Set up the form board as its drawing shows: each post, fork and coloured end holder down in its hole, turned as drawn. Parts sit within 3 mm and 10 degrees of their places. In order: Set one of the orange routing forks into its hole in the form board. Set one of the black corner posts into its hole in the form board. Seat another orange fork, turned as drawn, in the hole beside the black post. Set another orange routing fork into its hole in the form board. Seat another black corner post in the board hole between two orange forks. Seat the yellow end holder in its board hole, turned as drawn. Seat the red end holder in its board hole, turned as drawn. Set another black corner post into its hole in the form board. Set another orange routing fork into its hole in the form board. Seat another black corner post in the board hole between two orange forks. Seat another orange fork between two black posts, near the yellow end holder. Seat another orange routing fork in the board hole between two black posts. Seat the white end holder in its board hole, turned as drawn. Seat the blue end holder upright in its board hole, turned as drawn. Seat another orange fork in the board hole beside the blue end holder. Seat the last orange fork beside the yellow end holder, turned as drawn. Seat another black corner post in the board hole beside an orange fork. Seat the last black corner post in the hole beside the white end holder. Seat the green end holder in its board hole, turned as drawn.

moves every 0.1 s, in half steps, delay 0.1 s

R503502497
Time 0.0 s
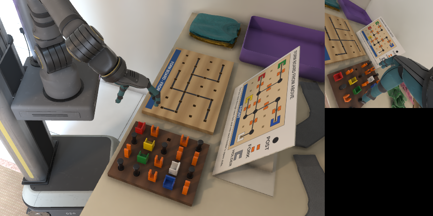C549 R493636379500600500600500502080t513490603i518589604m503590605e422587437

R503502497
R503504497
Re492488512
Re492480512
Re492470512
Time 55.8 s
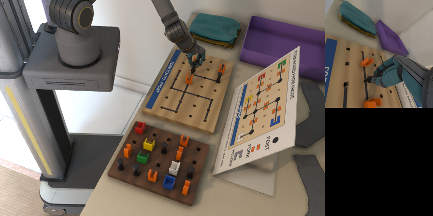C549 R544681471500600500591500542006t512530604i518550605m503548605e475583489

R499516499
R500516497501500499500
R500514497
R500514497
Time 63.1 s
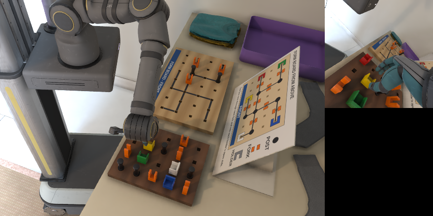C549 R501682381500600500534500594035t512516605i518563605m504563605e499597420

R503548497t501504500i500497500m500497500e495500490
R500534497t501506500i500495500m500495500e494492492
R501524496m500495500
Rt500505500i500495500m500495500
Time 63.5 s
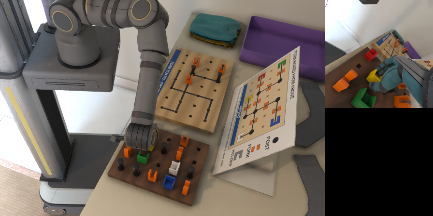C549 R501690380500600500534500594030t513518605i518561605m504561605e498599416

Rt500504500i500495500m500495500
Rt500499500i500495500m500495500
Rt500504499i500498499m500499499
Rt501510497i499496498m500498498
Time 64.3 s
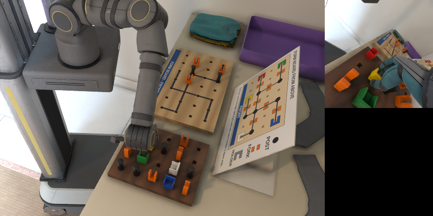C549 R501690380500600500534500594021t513523604i517557605m504557605e498599416

R501436499500532500500
R507442507500544500500e492440539
R516446515500550500500e491438548
R525458529500550500500e492440558
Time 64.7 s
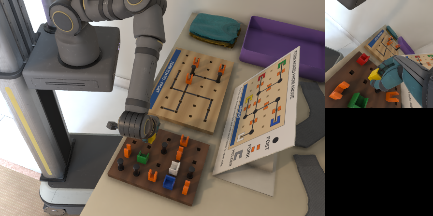C549 R502679381500600500550500587021t513523604i518557605m504557605e496591418

R533468538501550499500e491442565
R536482547501550499500
R540492551501550499500
R540498554501550501500
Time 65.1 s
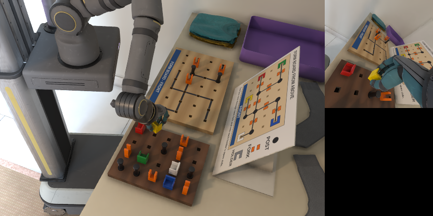C549 R507674388500600500573500569021t513523604i518557605m504557605e495582427

R539500555501550501500
R536502555500550500500
R535502557500550500500
R535504557500550500500e466458578
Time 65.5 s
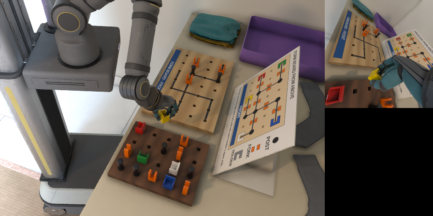C549 R513673397500600500589500545021t513523604i518557605m504557605e493576437

R535502557500550500500e462460579
R533502558501550499500
R531502558501550499500
R529504560501550499500
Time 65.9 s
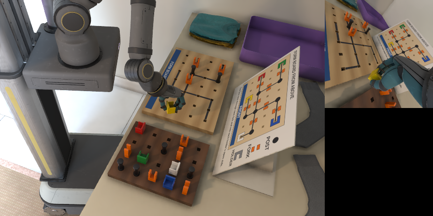C549 R519673407500600500598500518021t513523604i518557605m504557605e488570448

R529504560500550500500
R528502561500550500500
R525502561500550500500
R522502561500550500500
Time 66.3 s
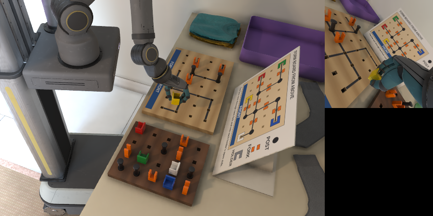C549 R523673417500600500599500489021t513523604i518557605m504557605e481565457

R522504561500550500500
R521504563500550500500e449508584
R521504563500550500500e450518593
R519502564500550500500e450524593
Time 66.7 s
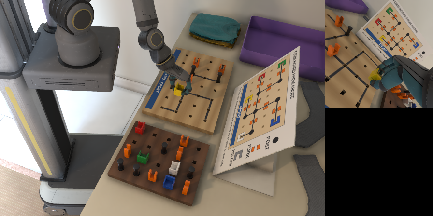C549 R527674428500600500592500462021t513523604i518557605m504557605e474563467

R519502564500550500500e451524580
R517502564500550500500
R515502566500550500500
R512502566500550500500e477506525
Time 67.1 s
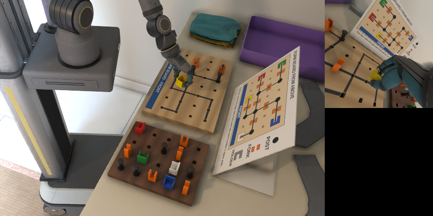C549 R530674439500600500578500437021t513523604i518557605m504557605e467566479

R512502566500550500500e490502510
R511502565500550500500e503500500
R510502563500552500500e511504497
R507502566500552500500e518506495
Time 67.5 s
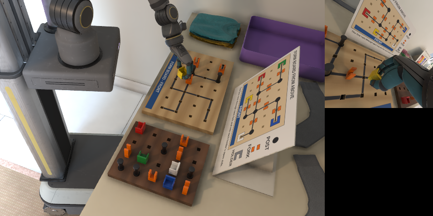C549 R531674450500600500557500418021t513523604i518557605m504557605e465567481

R504502566500550500500e525512496
R504502566500550500500e530516497
R503504565500550500500e535520500
R500508565501550501500e540528501
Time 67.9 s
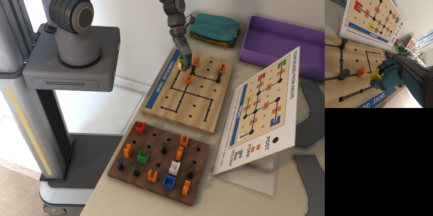C549 R532674461500600499530499405021t513523604i518557605m504557605e469568479

R497516562501550501500e543534504
R497526557501550501500e548542504
R498534547500550500500e552548502
R498538531500550500500e556550495
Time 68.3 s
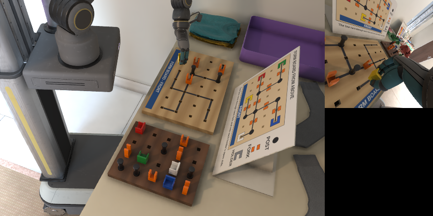C549 R532676472500600500502500400021t513523604i518557605m504557605e476572478

R499540516500550500500e556550489
R499538504501546499500e552546485
R501536499503540500500t500512497m500495498e546542485
R500532497503528500500e534536490
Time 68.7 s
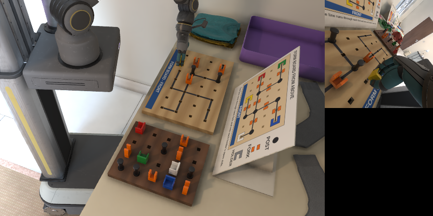C549 R532682475500600499474499403021t513523604i518557605m504557605e485579476

R500528497e524528495
R500520497
R500510497500500500500
hold
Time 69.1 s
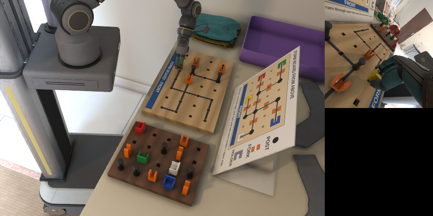C549 R532686475500600500465500406021t513523604i518556605m504557605e489583474

R500502497
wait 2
R500504497
R500508497500498500500
R500512497e508514500
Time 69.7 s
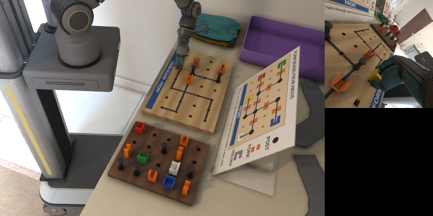C549 R532686475500600500466500406021t513523604i518556605m504557605e489583474

R500514497e511516497
R500514497e513516495
R500514497e510514498
R500514497e511516500
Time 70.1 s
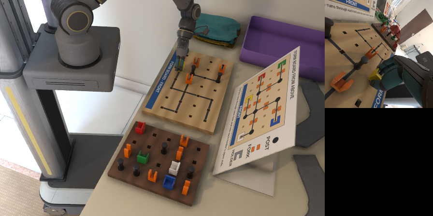C549 R532688475500600500466500406021t513523604i518556605m504557605e491584472

R500516497e511518500
R500516497e513520498
R500516497e510518498
R500514497e508516500
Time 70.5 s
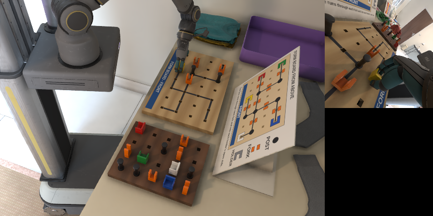C549 R532691475500600500467500406021t512522604i518556605m504556605e493586471

Re506514503
Rt501507498i500496499m500498499
Rt501500500i500501500m500500501
R500502497t500499500m500501500e504508501
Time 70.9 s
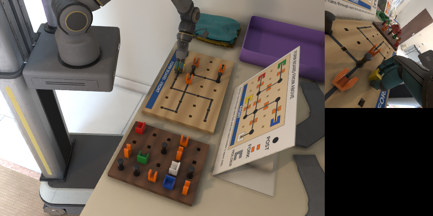C549 R532692475500600500467500406022t512522604i518556605m504556605e494587470

Rt500499500i500502500m500502500e504508501
Rt500498500i500502500m500503500
Rt500498500i500503500m500503500
Rt500495500i500504500m500505500
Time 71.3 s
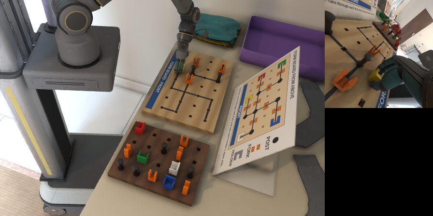C549 R532692475500600500467500406026t512520604i518558605m504559605e494587469

Ri500504500
Rt500497500
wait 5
R499500499
hold
hold
hold
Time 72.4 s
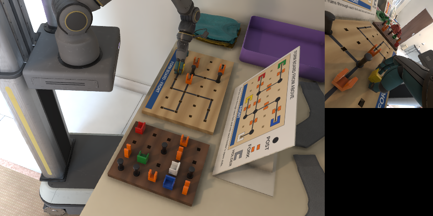C549 R532692475500600500467500406035t512516604i518563605m504563605e494587469

R500474497e498490493
R497444494t501498500i500502500m500502500e491470481
R488414475
R478406450
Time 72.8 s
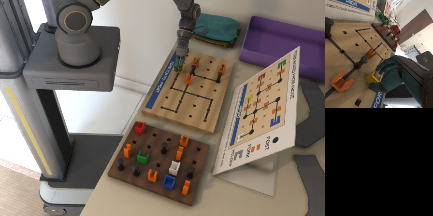C549 R532686475500600500467500406036t512515604i518564605m504564605e494585467

R461428415t500499500
R449458390
R441486372
R438496367
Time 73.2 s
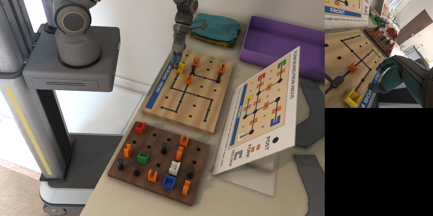C549 R525675462500600500467500406038t513514604i518565605m504565605e487571459

R435502364
R435502364
R435502364
R437502365499502501500
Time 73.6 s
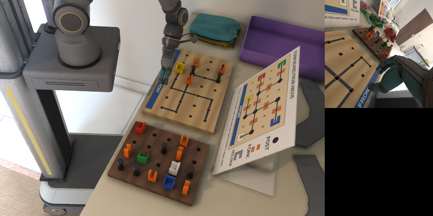C549 R515675440500600500467500406038t513514604i518565605m504565605e480563451

R437502365
R437502365
R438504367
R440508371
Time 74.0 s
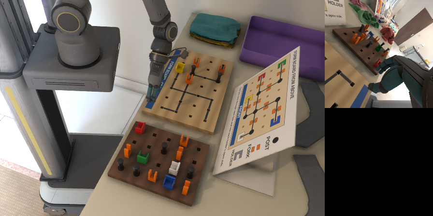C549 R504675418500600500466500406038t513514604i518565605m504565605e475559444

R449512387e495496479
R458516410
R471518437
R483518460
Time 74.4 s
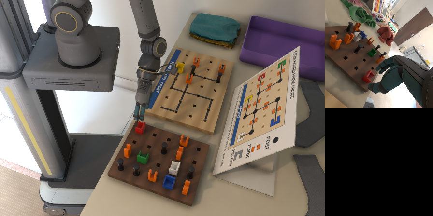C549 R496676400500600500466500406038t513514604i518565605m504565605e473558438

R491514478
hold
hold
hold
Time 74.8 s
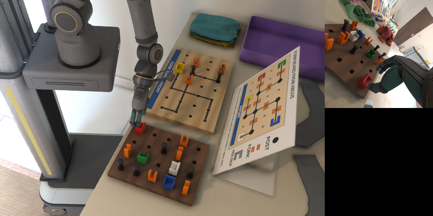C549 R494678397500600500466500406038t513514604i518565605m504565605e475559437

hold
hold
R503504497
R504504498
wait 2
R503502497
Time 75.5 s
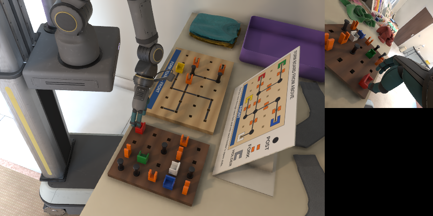C549 R494678397500600500466499406038t513514604i518565605m504565605e475560437

hold
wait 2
R501520499
R501536499
R501554499
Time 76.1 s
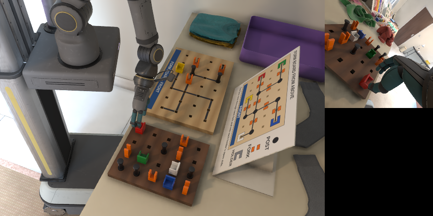C549 R494679397500600500466499406038t513514604i518565605m504565605e476560437

R500558497t500503500i500498500m500497500
R500548497501500499500t500505500i500496500m500495500
R500534497
R501518499t500504500i500496500m500495500
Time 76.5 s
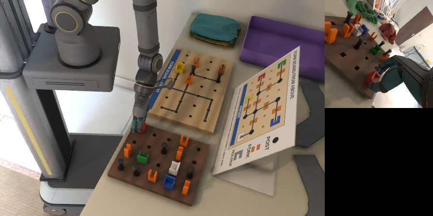C549 R494687397500600500466500406033t513516604i518562605m504562605e484566437

Rt500504500i500496500m500495500
Rt500504500i500496500m500495500
Rt500499500i500496500m499500500
Rt500503499i500499500m500499499
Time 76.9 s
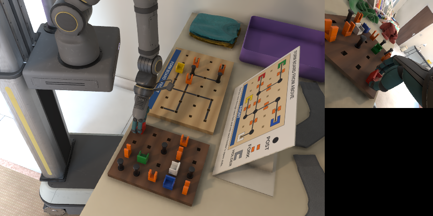C549 R494689397500600500466500406027t513518605i518559605m503558606e485567437

R500500497t500509498i500497499m500498499
R501480499t501515497i500494499m501496499
R501454499500498500500i499493498m500495499
R506422508500486500500i499492498m500494498
